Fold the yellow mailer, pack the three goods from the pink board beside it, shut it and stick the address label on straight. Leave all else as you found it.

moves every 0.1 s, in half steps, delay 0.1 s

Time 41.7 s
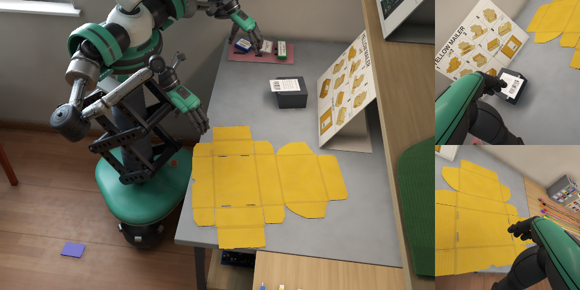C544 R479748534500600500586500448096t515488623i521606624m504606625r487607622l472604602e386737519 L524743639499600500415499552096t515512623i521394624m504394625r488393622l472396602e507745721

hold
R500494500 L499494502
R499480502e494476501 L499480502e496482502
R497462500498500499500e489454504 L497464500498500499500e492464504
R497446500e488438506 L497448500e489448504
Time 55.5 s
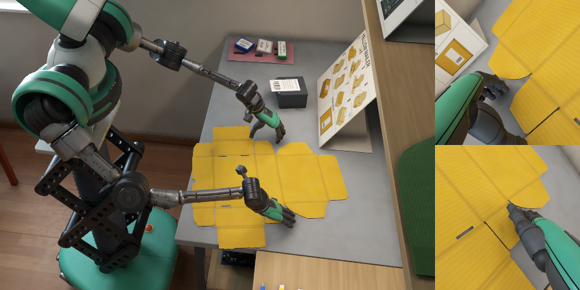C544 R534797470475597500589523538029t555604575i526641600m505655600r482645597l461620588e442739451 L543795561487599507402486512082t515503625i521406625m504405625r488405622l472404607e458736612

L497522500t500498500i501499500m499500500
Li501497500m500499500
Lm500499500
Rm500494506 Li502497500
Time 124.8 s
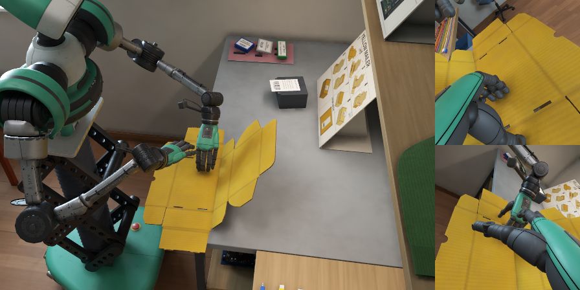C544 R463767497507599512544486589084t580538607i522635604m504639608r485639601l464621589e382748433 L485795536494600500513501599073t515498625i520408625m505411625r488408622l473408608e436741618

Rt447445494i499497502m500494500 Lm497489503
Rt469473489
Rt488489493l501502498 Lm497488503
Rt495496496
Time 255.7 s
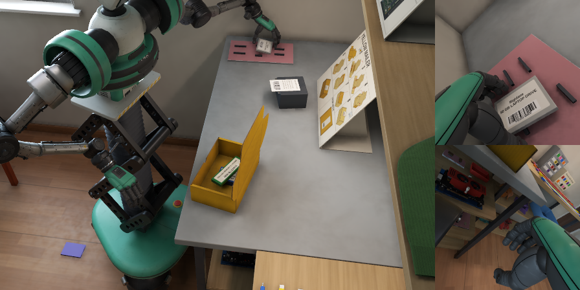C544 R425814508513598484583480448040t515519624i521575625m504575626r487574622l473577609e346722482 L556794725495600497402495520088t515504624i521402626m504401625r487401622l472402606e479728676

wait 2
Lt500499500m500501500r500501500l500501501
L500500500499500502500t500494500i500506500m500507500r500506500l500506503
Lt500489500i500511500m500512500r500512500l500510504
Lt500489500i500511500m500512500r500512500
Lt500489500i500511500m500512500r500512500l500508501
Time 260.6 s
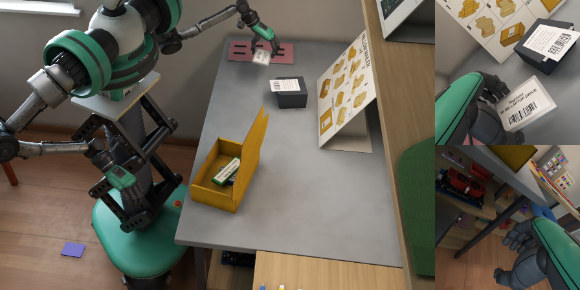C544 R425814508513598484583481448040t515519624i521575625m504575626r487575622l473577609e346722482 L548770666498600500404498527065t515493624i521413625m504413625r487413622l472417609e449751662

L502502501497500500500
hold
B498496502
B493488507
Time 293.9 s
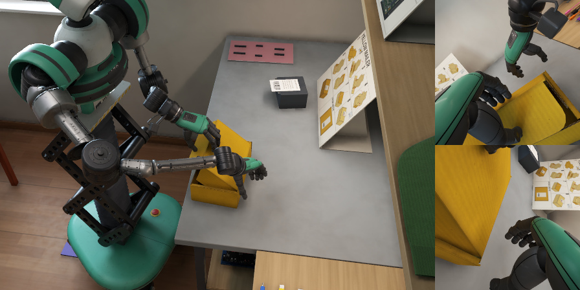C544 R525779492527596491534499594070t515504624i521590626m504589625r488590621l472591608e427716457 L488759513525597494406526521050t515486624i521421626m504420625r488420621l473418609e440759596

hold
R500500497
hold
hold
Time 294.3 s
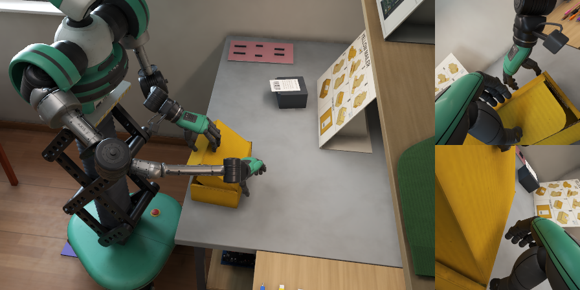C544 R526784500526597505525489596070t515504624i521590626m504589625r488590621l472591608e430720463 L489759513525597494406526521050t515486624i521421626m504420625r488420621l473418609e440759596

Lt500499501
hold
R499498502 L499498502
hold
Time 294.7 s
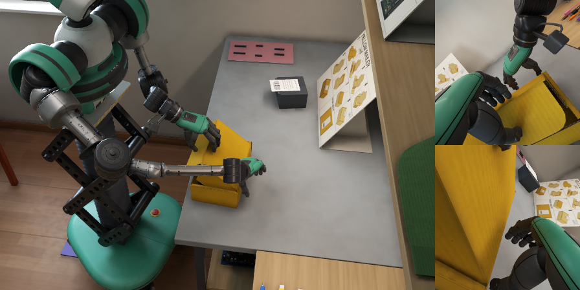C544 R526784500526597505525489596070t515504624i521590626m504589625r488590621l472591608e430721463 L489759513525597494406526521050t515485625i521421626m504420625r488420621l473418609e440759596

hold
hold
R494500501502498501500 L497506503499502492500t500500499
R490498502506496502500 L496510505497502485500t500501499
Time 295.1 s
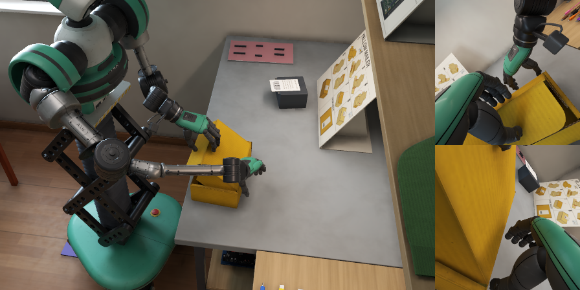C544 R526784500526597505525489596070t515504624i521590626m504589625r488590621l472591608e430721463 L488759513525597494406526521049t515485625i521421626m504420625r488420621l473418609e440759596

R486498502509494502500 L495512503495502481500
R488498503507494501500 L499510502495500481500
R492500501504496501500 L500510500496500479500
L503512500496500479500t500501500
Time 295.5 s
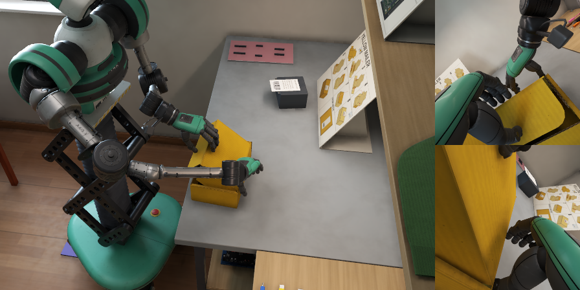C544 R523784500525596510522485596070t515504624i521590626m504589625r488590621l472591608e429722463 L488760514536593491410537521049t515485624i521421626m504420625r488420621l473418609e439760601

L506514499496502479500e508498525
L510516498497502482500t500501500e511498522
L519520495e511496512
L528524494
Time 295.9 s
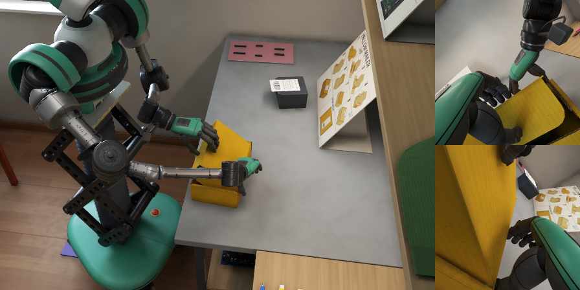C544 R523784500524596511521484596070t515504624i521590626m504589625r488590621l472591608e429722463 L489762513548587489416550520050t515486624i521421626m504420625r488420621l473418609e440760606

L524516496
Lt499500501
hold
hold
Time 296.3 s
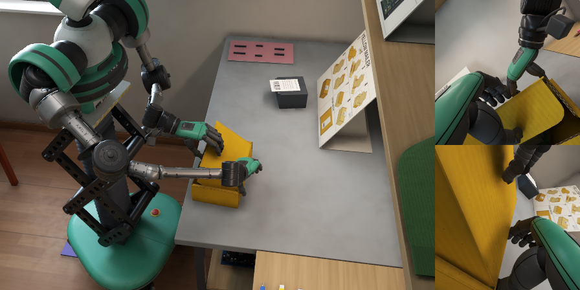C544 R523784500524596511521484596070t515504624i521590626m504589625r488590621l472591608e429722463 L493765512549586488416551520052t515487624i521421626m504420625r488420621l473418609e442759606

L502518501502498504500t500498500
L500532500502498507500
Ri501499500 L493536502502498507500t500497500
L485530503501500506500
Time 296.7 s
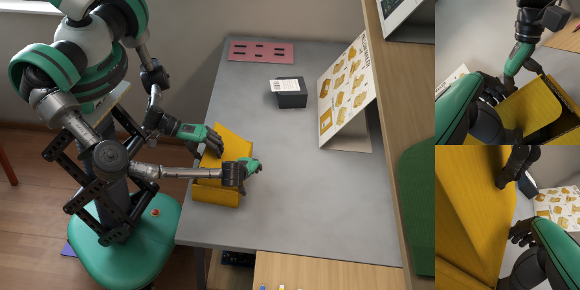C544 R523784500524596511521484596070t515504624i521590626m504589625r488590621l472591608e429722463 L493769512547588489415548520053t515488625i521420626m504420625r488420621l473418609e441759606

L475524508501500511500t501495500i500503500m500501500r500504500l500504500
L470522512503500518500t501491499i500506499m500504499r500505500l500506500
L471520510505500522500
L477522507506500525500i500506499m500506499r500501500l500502500
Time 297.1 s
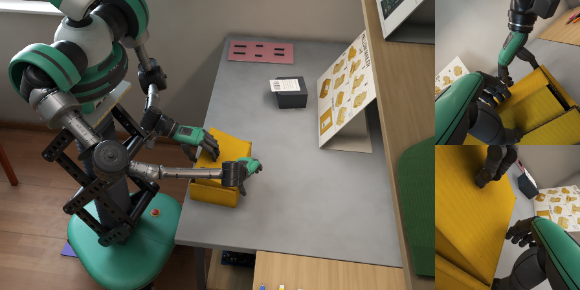C544 R523784500524597511521484596070t515504624i522589625m504589625r488590621l472591608e429722463 L488773514539591491411540521052t515486624i521420625m504418625r488423621l473423609e438760607

Ri499500500 L481528505506500525500t500496500
R500500500 L485532503505500522500t500496500m500504500r500501500
L490526502503500515500t500496500r500497500l500494500
Lt500497499
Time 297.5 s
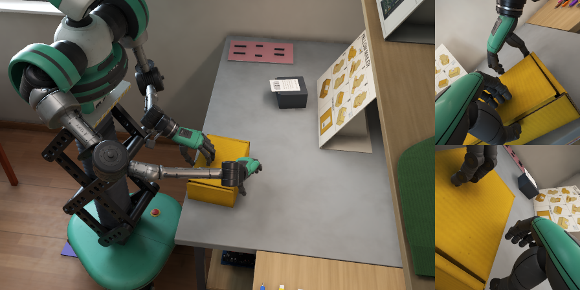C544 R523784500524596511521484596070t515504624i521589625m504589625r488590621l472591608e429722463 L484778515525597494406526522043t515480624i521423625m504421625r488425621l473424609e435761606

Lt500506500i500497501m500499500r500496500
Li500496501
L500500500i500495501
R503496500
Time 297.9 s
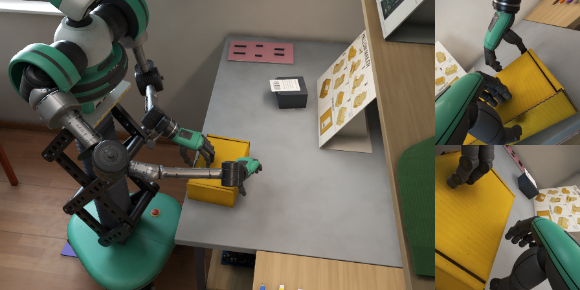C544 R523784500524596511521484596070t515504624i521589625m504589625r488590621l472591608e429722463 L483779515523597494406524522048t515484624i521421626m504420625r488421621l473418609e435761606

R507490498 L503502500e507500501
R510480498 L507502498i500500499e510498500
R510470498 L515502497i500501500m500500501
R507460498 L522502495i500501500
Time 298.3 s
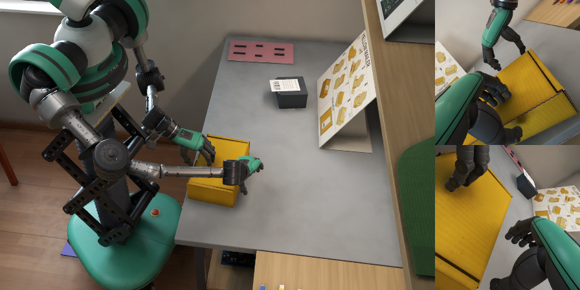C544 R524781500524596511521484596070t515504624i521589625m504589625r488590621l472591608e430721463 L484779515524597494406524522050t515486624i521419625m504421625r488420621l473418609e436761606

R501454496 L525502494i500501500
R496444486e491472472 L525502494
R488432473 L525502494m500496501
R486442473 L526502493
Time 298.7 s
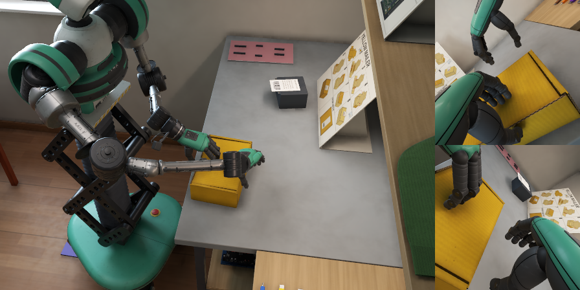C544 R524771498524596510521484596070t515504624i521589625m504589625r488590621l472591608e429717460 L489779514524597494406524522049t515486624i521421625m504423625r488420621l473418609e438760605

R491468485 L528502494m500495501
L521502496
L511502499t499498500m500497501
R502500501 Lt499499500
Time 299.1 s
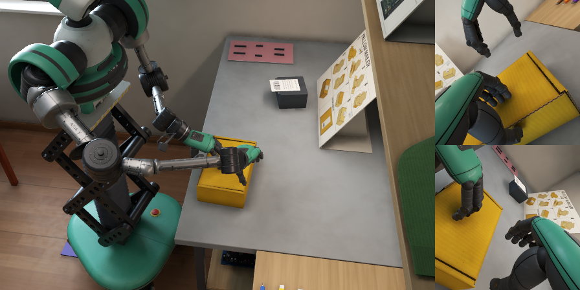C544 R522765495524596510521484596070t515504624i521589625m504589625r488590621l472591608e427714456 L493779513524597494405524522051t515487624i521421625m504420625r488420621l473418609e440760603

L503502500
Lm500498501
R498500499499504502500t500503500i500498500m500497500r500497500l500495501 L503498500i500503500m500501501r500502500l500503500
R491498495500528510500t500509500i500492500m500492500r500491500l500490501 L503474500t500499500i500508500m500508500r500508500l500508500
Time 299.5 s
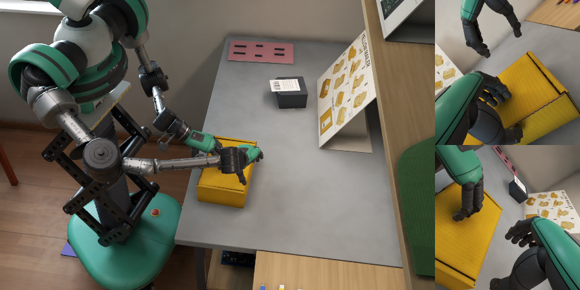C544 R522765495524597510521484596070t515504624i521589625m504589625r488589621l472591608e427714456 L493779513524597494406524522051t515487624i521421625m504420625r488420621l473418609e440760603

R480494489499554520500t500512500i500489500m500488500r500488500l500487500 L505448509498498499500t500495500i500502500m500501500r500505500l500505500e517496498
R472492487500568526500t500511500i500489500m500488500r500488500l500489500 L522444556486492499500t501482498i500506499m500503499e518496548
R470490486500572526500t500501500i500497500m500497500r500495500l500498500 L540460607474486497500t502469493i500512497m500506498r500503500l500502500e503498602
R472492490500572526500t501507499i500496499m500498499r500495500l500498500 L552474639471480495500t502469491i499516496m500510497r500504500l500504500e484494631
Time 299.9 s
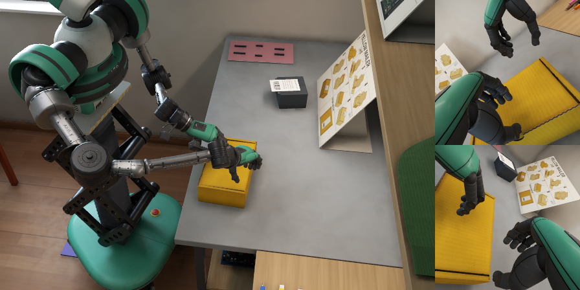C544 R518765493513599503556490582045t515516624i521577626m504576625r488576621l472576609e421711450 L496771519524596490405526517035t516476623i521428625m504424625r488426621l473424609e442759605

R475492493501568524500t500500499i500497500m500497500r500498500 L554482646475480493500t499507502i500500501m500503501
R484494495500546516500t500504500i500495500m500495500r500498500 L554488643482478491500t499512504i500495502m500499501
Rt500504500i500498500m500499500l500499500 L552492639487478487500t498518506i501493503m500499502
R500500497t501518497i500492498m500497499 L552496637494478482500e472458606
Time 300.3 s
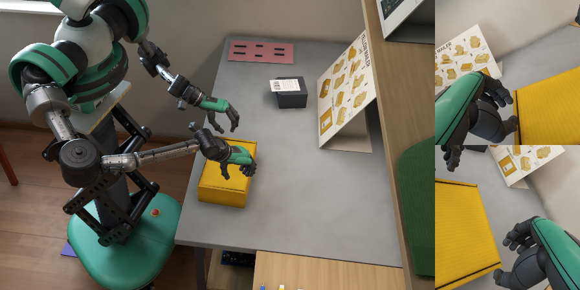C544 R513763491501600500584500555039t515519624i521573625m504573625r488574621l472575609e416705444 L508767548531592478405532498024t515470623i521432625m504429625r488430621l473428609e438756632

Rt500499500i501500500m500499500 L553500638501478480500t500504501e475450598
Rt500506499i500495500m500496500 L555504636506480479500m500501500e475448585
Rt499493502i500503501m500500501 L553506635512482476500e472448573
L553510635517486475500e473446566
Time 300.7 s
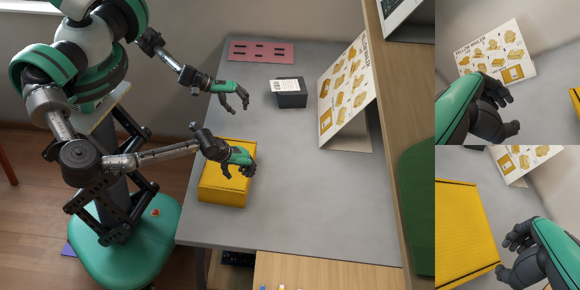C544 R513763491500600500584500554029t515526623i521569625m504571625r488573621l472575609e416705444 L520768575546587483412544486030t515475624i521431626m504430625r488430621l473428609e433747652

L554508633520488475500e478446559
Rm500501500 L557506633520492475500e481444552
L557504633522496476500e485446544
L560496633522504479500e487444541
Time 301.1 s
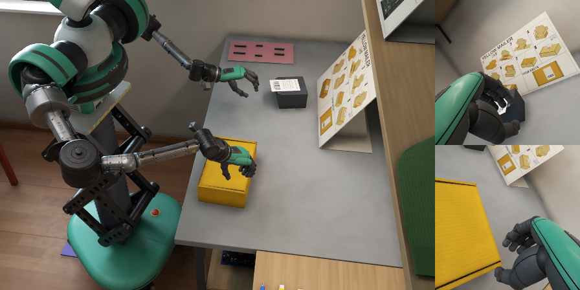C544 R513763491500600500584500554035t515522625i521572625m504572626r488573621l472575609e416705444 L532769603562579497422561486030t515475624i521431626m504431625r488430621l473428609e428735665

L556494625521508483500e488452534
L537494581e492472519
L514496534e496492505
Le498502499
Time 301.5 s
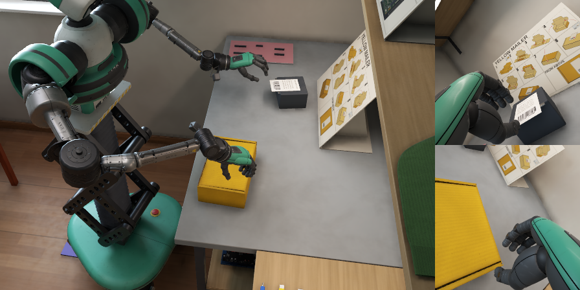C544 R513763491500600500584500555035t515522625i521572625m504572626r488573621l472575609e416705445 L542768624569572503428569496030t515475624i521431626m504431625r488430621l473428609e426726672

hold
L500500497501500498500
hold
hold
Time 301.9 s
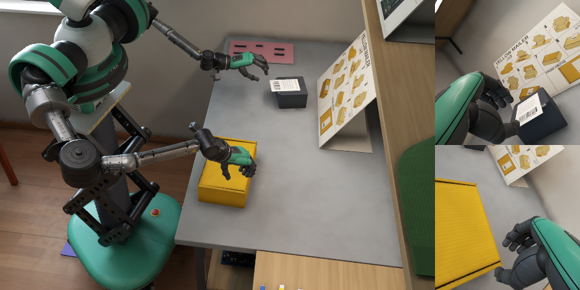C544 R513763491500600500584500555035t515522625i521572625m504572626r488573621l472575609e416705444 L542768624569572504428569497030t515475624i521431626m504431625r488430621l473428609e426726671

hold
L503532505501500486500e486542473
L509564508501500473500e476576447
L513574503501500473500
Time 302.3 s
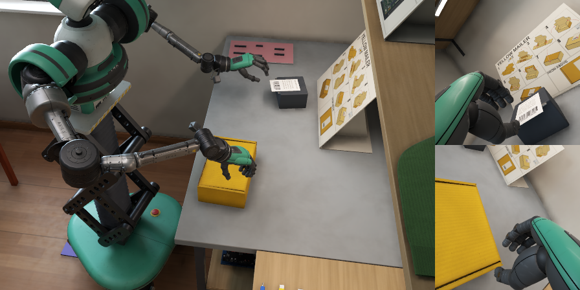C544 R513763491500600500584500555035t515522625i521572625m504572626r488573621l472575609e416705445 L543772625574568504432574497030t515475624i521431626m504431625r488430621l473428609e425729670

L518552499500502477500
L526528500500502484500
L533514501500500490500
L542506503
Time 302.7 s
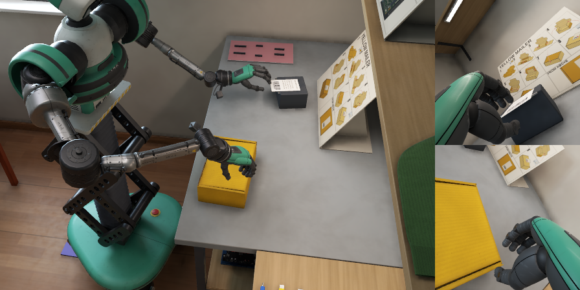C544 R513763491500600500584500554035t515522625i521572625m504572626r488573621l472575609e416705445 L548780625583556504444583497030t515475624i521431626m504431625r488430621l473428609e425741660

L543504504501500498500
L529500503501500498500
hold
L500500500
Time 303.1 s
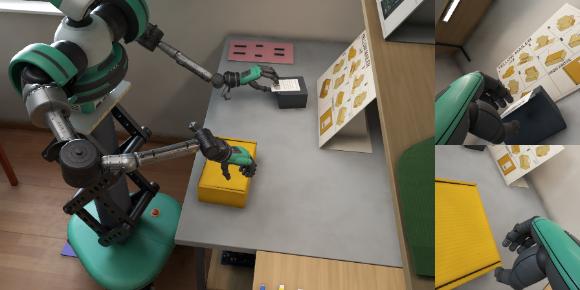C544 R513763491500600500584500555035t515522625i521572625m504572626r488573621l472575609e416705445 L555781625584554504446584497030t515475624i521431626m504431625r488430621l473428609e431743657

hold
hold
hold
Lt500497500i500504500m500503500r500502500l500503500
Lt500495500i500506500m500505500r500504500l500505500
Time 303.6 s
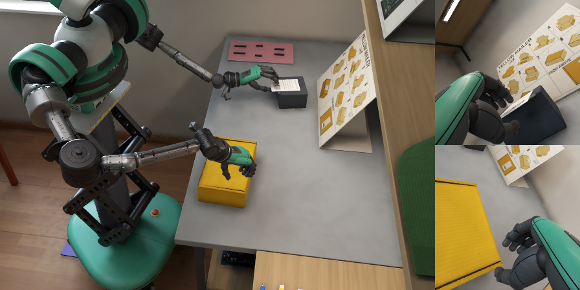C544 R513763491500600500584500555035t515522625i521572625m504572626r488573621l472575609e416705445 L555781625584554504446584497029t515475624i521431626m504431625r488430621l473428609e431743657

Li500507500m500505500r500504500l500505500
Lt500496500i500507500m500505500r500504500l500505500
Lt500496500i500507500m500505500r500504500l500505500
Lt500496500i500507500m500505500r500504500l500505500
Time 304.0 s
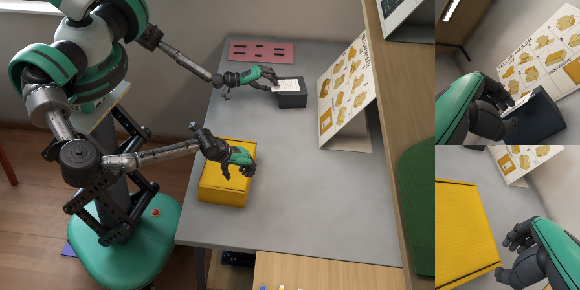C544 R513763491500600500584500555035t515522625i521572625m504572626r488573621l472575609e416705445 L555781625584554504446584497017t515470624i521439626m504437626r488435621l472435609e431743657

Lt500496500i500507500m500506500r500504500l500505500
Lt500496500i500503499m500506500r500504500l500505500
Lt500496500i499501499m500506500r500504500l500505500
Lt500496500m500506500r500504500l500505500
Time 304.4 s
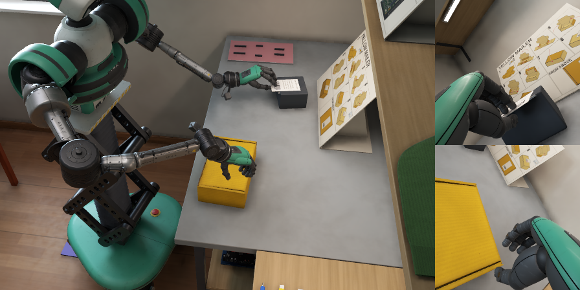C544 R513763491500600500584500555035t515522625i521572625m504572626r488573621l472575609e416705445 L555781625584554504446584497006t515465624i522444626m504444626r488440621l472441609e431743657

Lt500495500m500501499r500504500l500505500
Lt500495500r500504500
Lt500494500r500504500
Lt500496499i500503499m500504499r500507500l500503500
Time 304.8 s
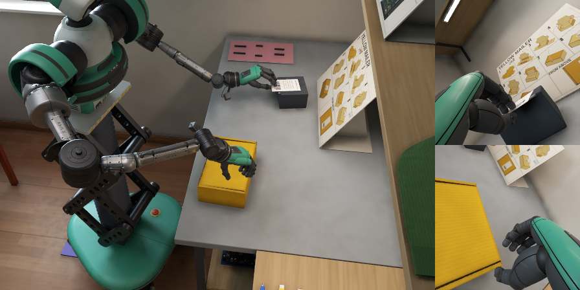C544 R513763491500600500584500555035t515522625i521572625m504572626r488573621l472575609e416705445 L554781625584554504446584498004t515462625i521443626m504443626r488445621l472446609e431743657

Lt500493497i500506498m500506498
R500500500 Lt501489495i500508497m501507498r500501499
Lt501487495r500502499
hold
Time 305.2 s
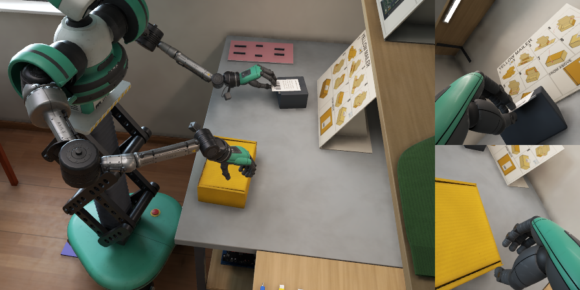C544 R513763491500600500584500555035t515522625i521572625m504572626r488573621l472575609e416705445 L555780625584554505446584498001t515461624i521446625m504445626r488448622l472449609e431743657

L500502500t501490496r500501499
L500492500r500502499
L500482500
L498470499t500492497
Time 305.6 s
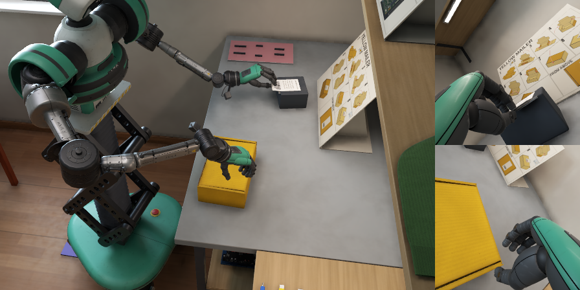C544 R513763491500600500584500555035t515522625i521572625m504572626r488573621l472575609e416705444 L555779625584554505446584498000t516459623i521446625m505446626r487448621l472449609e431743657

L498460499
L497452500
L497448500
L496442499
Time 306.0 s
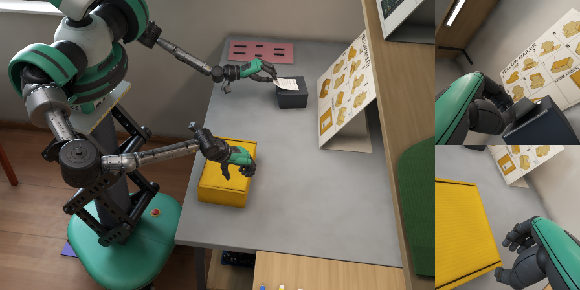C544 R513763491500600500584500555035t515522625i521572625m504572626r488573621l472575609e416705444 L554772625584555504445584497000t515458623i521446625m505447626r487450621l472449609e429741659

L490442490e494480521
L469460447500504497500e488494508
L448482399500508497500e484516487
L432496371500510497500e480532471
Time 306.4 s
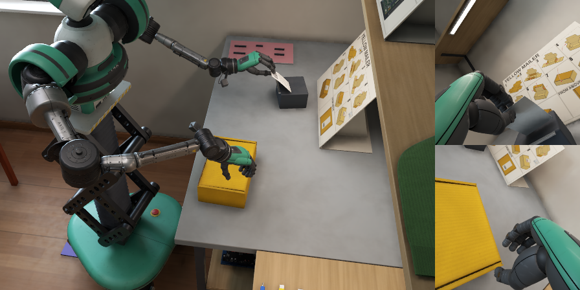C544 R513763491500600500584500555035t515522625i521572625m504572626r488573621l472575609e416705444 L550762619584554503446584498000t515458623i521446625m505447626r487450621l472449609e427738663

L431496365500508497500e483536463
L433498366498508496500e487540456
L434498368498510496500t501494498i499506498
L432500368500510497500
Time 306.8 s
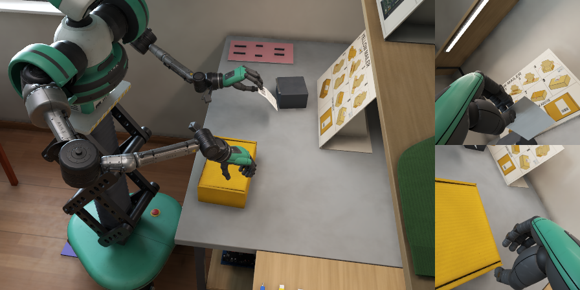C544 R513763491500600500584500554035t515522625i521572625m504572626r488573621l472575609e416705444 L536761592585552498448585501000t515458623i521446625m505447626r487450621l472449609e424745655

L432498368501510496500
L432498368500510497500
L432498368500510497500e493536433
L433498366500510497500
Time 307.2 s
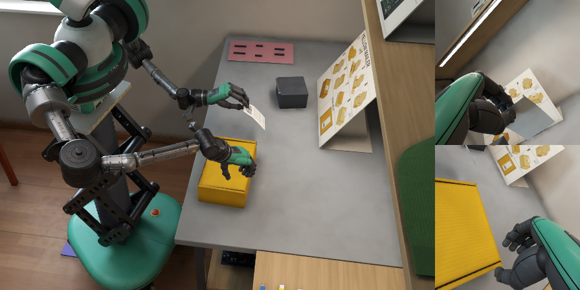C544 R513763491500600500584500555035t515522625i521572625m504572626r488573621l472575609e416705444 L522761565586551493450586504000t515458623i520446625m505447626r487450621l472449609e420754643

L433498369500510497500
L433498369500510497500
L432498368500512497500
L433498366498512496500e530514427
